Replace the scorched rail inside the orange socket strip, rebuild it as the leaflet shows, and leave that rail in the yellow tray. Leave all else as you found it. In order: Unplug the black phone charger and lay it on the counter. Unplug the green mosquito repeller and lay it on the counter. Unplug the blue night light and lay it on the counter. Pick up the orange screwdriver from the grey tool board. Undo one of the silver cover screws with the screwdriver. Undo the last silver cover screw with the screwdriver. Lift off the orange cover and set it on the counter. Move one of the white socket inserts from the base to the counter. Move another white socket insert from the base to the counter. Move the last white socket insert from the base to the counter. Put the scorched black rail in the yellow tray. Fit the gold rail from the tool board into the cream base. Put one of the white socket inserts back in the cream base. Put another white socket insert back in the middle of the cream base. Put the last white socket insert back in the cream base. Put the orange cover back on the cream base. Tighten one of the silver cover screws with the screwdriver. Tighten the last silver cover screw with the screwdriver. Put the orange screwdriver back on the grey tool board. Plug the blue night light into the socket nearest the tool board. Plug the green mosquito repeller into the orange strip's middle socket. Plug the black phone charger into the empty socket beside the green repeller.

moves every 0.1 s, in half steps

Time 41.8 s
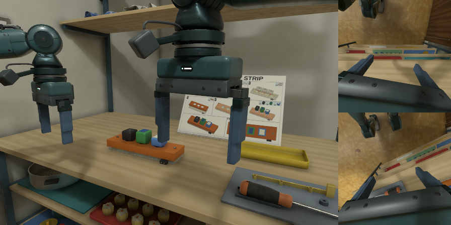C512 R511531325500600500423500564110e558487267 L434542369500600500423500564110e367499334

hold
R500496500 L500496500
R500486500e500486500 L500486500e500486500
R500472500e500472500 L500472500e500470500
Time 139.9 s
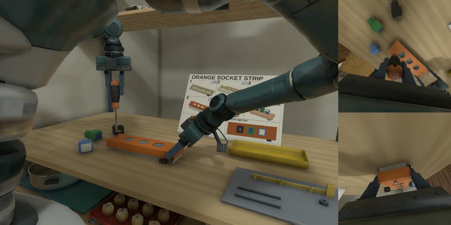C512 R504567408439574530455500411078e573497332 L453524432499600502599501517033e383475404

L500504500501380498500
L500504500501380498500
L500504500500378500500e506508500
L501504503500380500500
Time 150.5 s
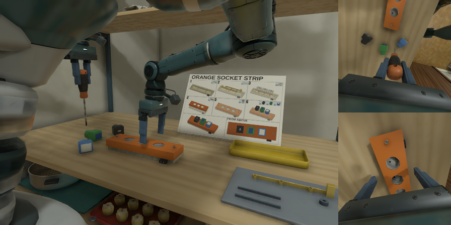C512 R485558417497600501455500411102e541483369 L422515434502600500459500409032e357456393

L434496503500496500500
L464498503
R500500500502500501500
R500500500 L498500499
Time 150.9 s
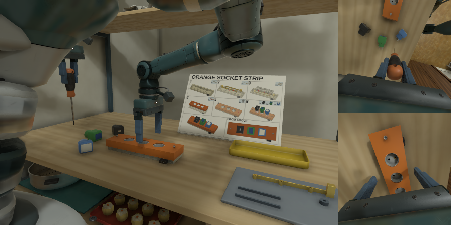C512 R484558418500600500455500411102e538483370 L413514435502600500461500408032e351457389

hold
hold
hold
R500512500
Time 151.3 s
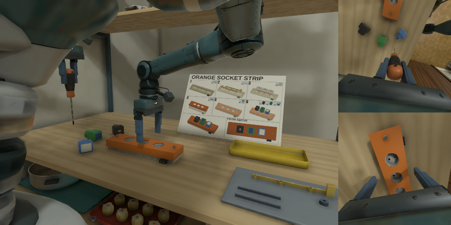C512 R484558418500600500455500411102e538483370 L412514435502600500461500408032e351457389

R500526500
R498534499
R498534499500498500500
R500532500e491510501
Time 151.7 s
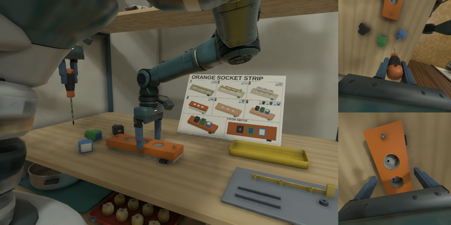C512 R484565418500600500456500410102e537486370 L412514435502600500461500408032e351457389

R501530498
R500516500
R500506500
hold
R500500500500500500460
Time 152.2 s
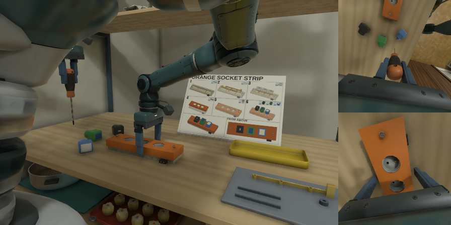C512 R484568418500600500456500410102e536488370 L413514435502600500461500408032e351457389

R500500500500500500460
R500500500500500500460
R500500500500500500460
R500500500500500500460
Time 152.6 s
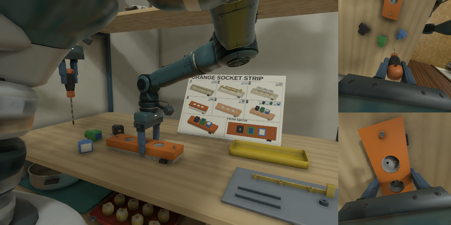C512 R484568418500600500456500410078e536488370 L413514435502600500461500408032e351457389

R500500500500500500490
R500498500500500500490
R500484500500500500490
R500470500
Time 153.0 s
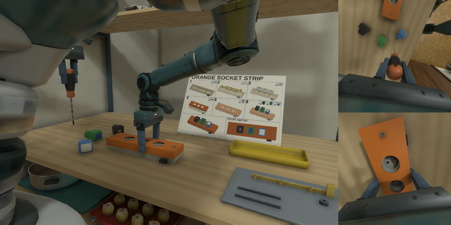C512 R484566418500600500456500410078e536487370 L413514435502600500461500408032e351457389

R499460497
R497460492
R492466473
R488478452
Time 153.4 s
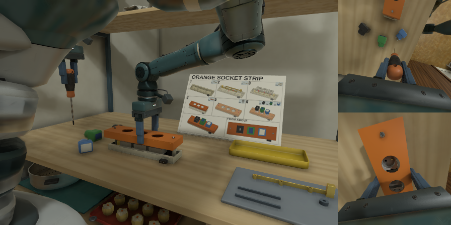C512 R483558414500600500456500410078e539483370 L412514435502600500461500408032e351457389

R486486445
R487490453e515490495
R490494472
hold
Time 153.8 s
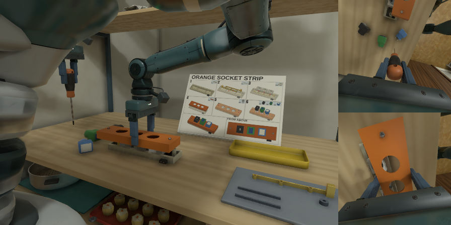C512 R480557406500600500456500410078e542481369 L412514435502600500461500408032e351457389

hold
hold
hold
R495502481
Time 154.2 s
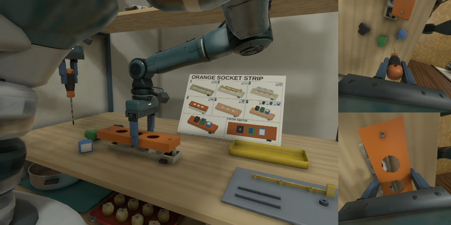C512 R480557406500600500456500410078e542482369 L412514435502600500461500408032e351457389

R490508461
R484514439
R480518429
R481530436
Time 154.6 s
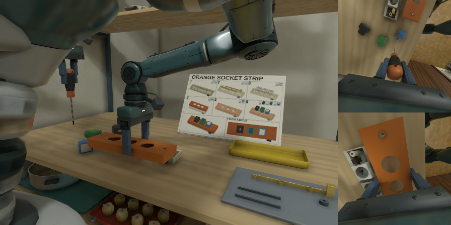C512 R477560392500600500456500410078e544484367 L412514435502600500461500408032e351457389

R486540455
R492544477e490522498
R497544492e492516499
R500534500
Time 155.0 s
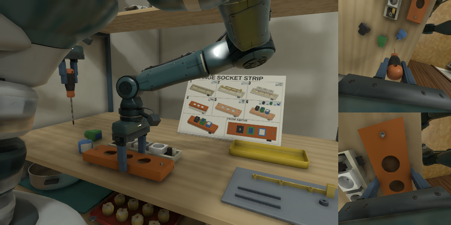C512 R475569388500600500456500410078e542488366 L412514435502600500461500408032e351457389

R500524500
hold
hold
hold
R500500500500500500524
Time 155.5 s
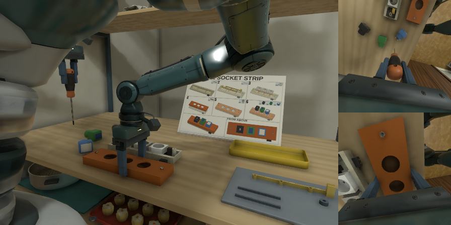C512 R475571388500600500456500410078e542490366 L412514435502600500461500408032e351457389

hold
hold
hold
hold
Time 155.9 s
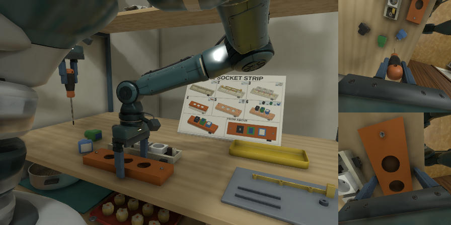C512 R475571388500600500456500410102e542490366 L412514435502600500461500408032e351457389

hold
R500488500
R500466500
R503446503
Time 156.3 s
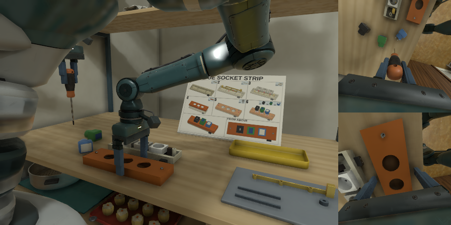C512 R475568388500600500456500410102e543489366 L412514435502600500461500408032e351457389

R506436507
R518444525500500500460
R534464553
R549486576
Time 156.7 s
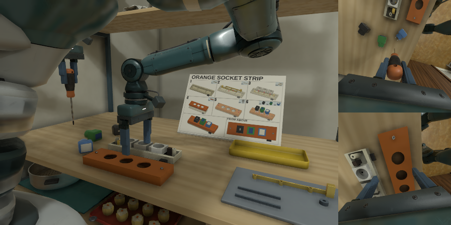C512 R479557394500600500456500410088e546482366 L412514435502600500461500408032e351457389

R558498591e507488499
R556504584e498490504
R547506569
R529504545
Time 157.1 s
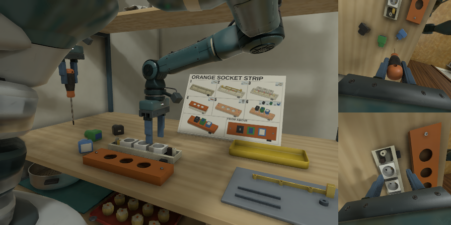C512 R491557411500600500456500410062e547481366 L413514435502600500461500408032e351457389

R511502520
hold
R500500500
R500500500
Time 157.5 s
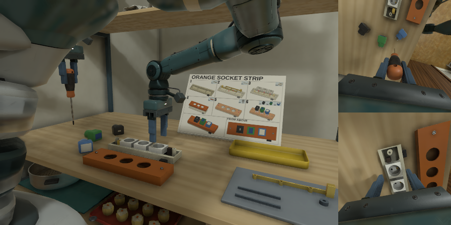C512 R492558414500600500456500410062e546481367 L412514435502600500461500408032e351457389

hold
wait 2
R500510500
R500522500
R500530500
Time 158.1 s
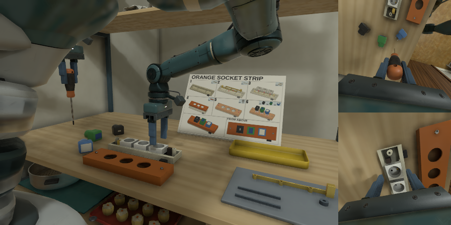C512 R492561414500600500456500410062e546482367 L413514435502600500461500408032e351457389

R500530500
R500530500
R500526500
R500516500
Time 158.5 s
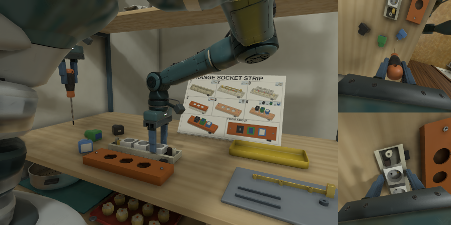C512 R492567414500600500456500410062e544486366 L412514435502600500461500408032e351457389

hold
R500500500
R500498500500500500460
R500500500500500500460
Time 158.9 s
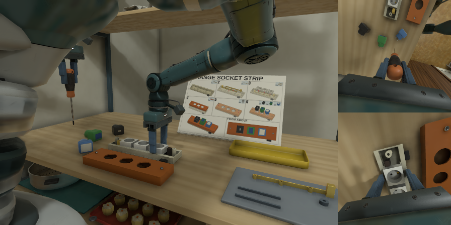C512 R492567414500600500456500410055e544486366 L412514435502600500461500408032e351457389

R500500500500500500460
R500500500500500500460
R500500500500500500490
R500500500500500500490
R500496500500500500490
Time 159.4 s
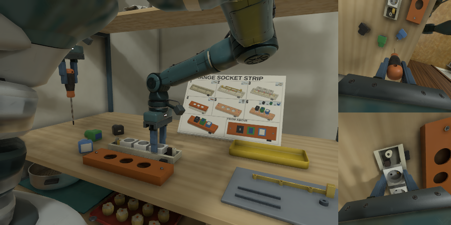C512 R492567414500600500456500410045e544486366 L412514435502600500461500408032e351457389

R500478500
R503458499
R508446497
R519448491
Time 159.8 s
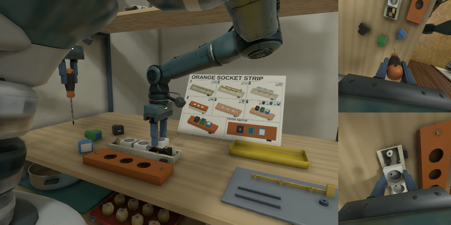C512 R493559413500600500456500410045e547483366 L412514435502600500461500408032e351457389

R547468476e546472478
R572492462
R589510452
R592520451
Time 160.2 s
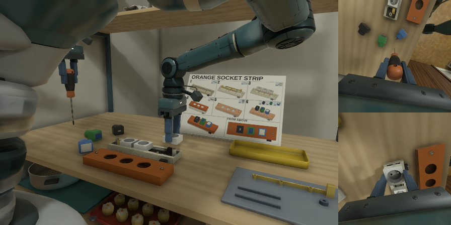C512 R506556406500600500456500410045e559479358 L413514435502600500461500408033e351457389

R582530458
R566538467
R539548479
R515552491e500516496
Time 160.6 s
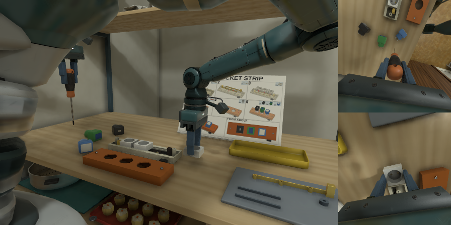C512 R520564399500600500456500410045e568481348 L413514435502600500461500408033e351457389

R503544499
R499528502
R500514500
hold
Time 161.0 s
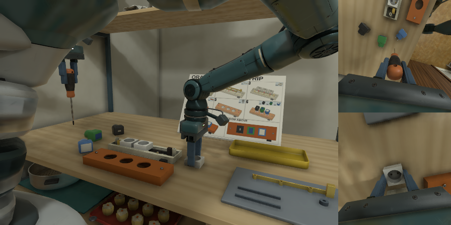C512 R520571399500600500456500410045e566484349 L412514435502600500461500408033e351457389

hold
hold
R500500500500500500517
hold
hold
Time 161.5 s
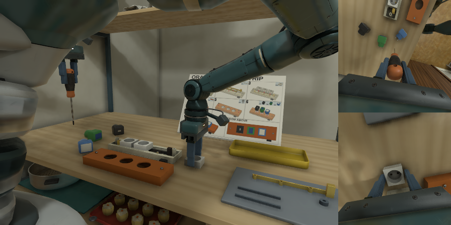C512 R520571399500600500456500410057e567484349 L413514435502600500461500408033e351457389

hold
R500490500
R500472500
R497452501
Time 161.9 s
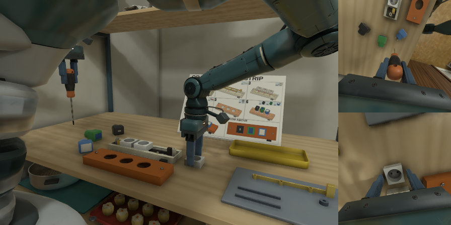C512 R520568399500600500456500410062e567483349 L413514435502600500461500408033e351457389

R495442502
R483444510
R459460520
R434478533
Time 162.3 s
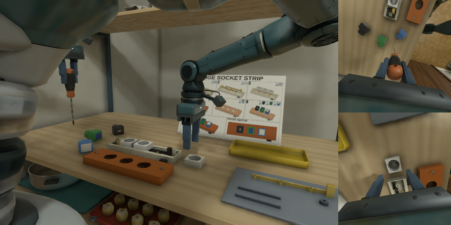C512 R516557401500600500456500410062e566478351 L413514434502600500461500408033e351457389

R418494542e439502559
R410502545e427506563
R412504546e422506559
R413504544e421512550
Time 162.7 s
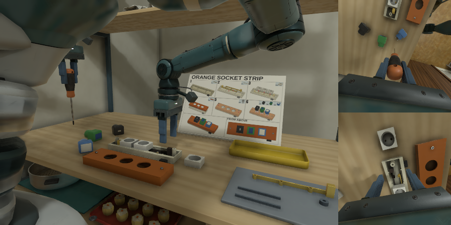C512 R498557411500600500456500410062e552480364 L412514435502600500461500408033e351457389

R412502546e417514544
R419504540e420512536
R432504533
R457502521
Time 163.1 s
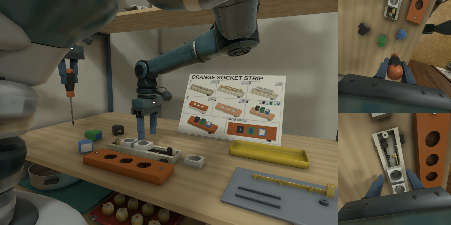C512 R481558419500600500456500410062e535482371 L412514435502600500461500408033e351457389

R481500509
hold
hold
hold
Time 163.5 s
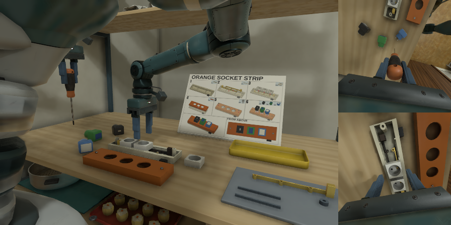C512 R479558420500600500456500410062e532482372 L413514435502600500461500408033e351457389

hold
R500512500
R500522500
R500530500
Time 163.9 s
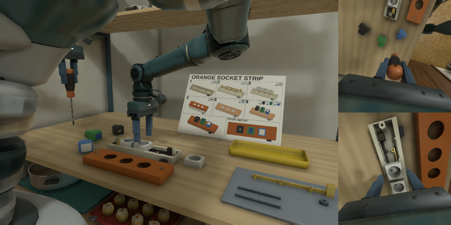C512 R479561420500600500456500410062e532484372 L412514435502600500461500408033e351457389

R499532502
R500530500
R502526501
R500516500
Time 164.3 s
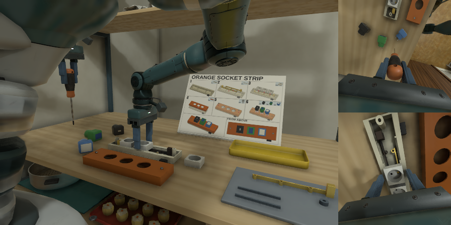C512 R479567420500600500456500410062e530487372 L412514435502600500461500408033e351457389

hold
R500500500
R500500500500500500460
R500500500500500500460
R500500500500500500460
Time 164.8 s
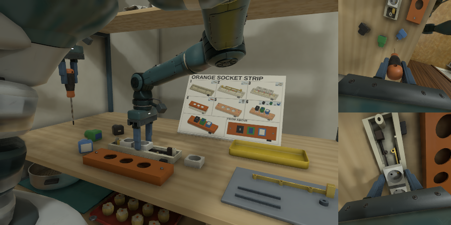C512 R479567420500600500456500410052e530488372 L413514435502600500461500408033e351457389

R500500500500500500460
R500500500500500500490
R500500500500500500490
R500496500500500500490
R500480500
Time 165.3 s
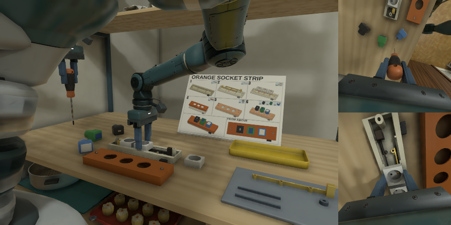C512 R479567420500600500456500410045e530488372 L412514435502600500461500408033e351457389

R502462501
R508448501
R516446502e521466502
R542462509e532472496
